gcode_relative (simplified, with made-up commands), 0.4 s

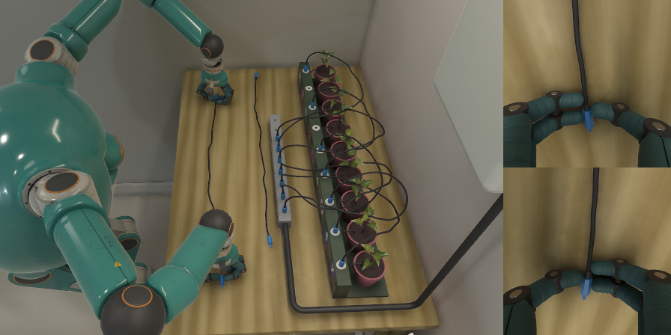R 339 -354 -2, -2 -4 -100, 100 -8 -2, 8, tips 0 -13 129, 12 12 129, -12 11 130. L 517 268 -1, 0 5 -100, -86 51 3, 8, tips 0 14 129, 12 -12 130, -12 -12 131. Base. Camera 262 -801 1009, 21 58 -78, 94 -34 -1

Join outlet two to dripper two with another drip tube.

T1 G91 G1 X0.3 Y0.0 Z0.5 A0.0 B0.0 C0.0 S0.0
T1 M100 (thumb) 0.0 13.1 -10.0
T1 M100 (index) 0.0 -10.8 -7.0
T1 M100 (middle) 0.0 -11.2 -6.9
T2 G91 G1 X0.2 Y-0.2 Z0.5 A0.0 B0.0 C0.0 S0.0
T2 M100 (thumb) 0.0 -12.8 -8.1
T2 M100 (index) 0.0 11.0 -5.8
T2 M100 (middle) 0.0 10.9 -6.1
